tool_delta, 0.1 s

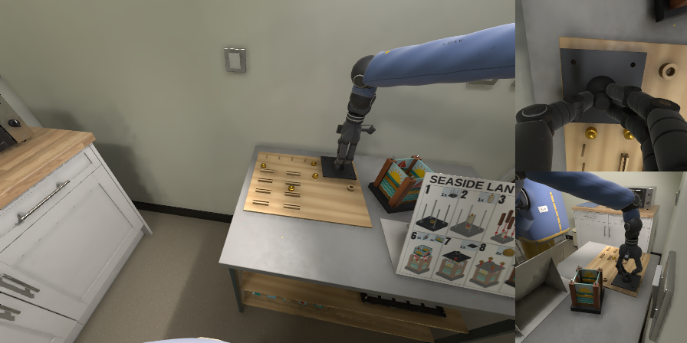R 352 540 668, 0 100 0, -17 0 -99, 16, tips 0 -21 176, 15 16 178, -15 18 178. Base. Camera 611, 0 68 74, 100 0 0

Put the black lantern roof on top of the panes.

R500499478500500500485t500516494i500488495m500487495
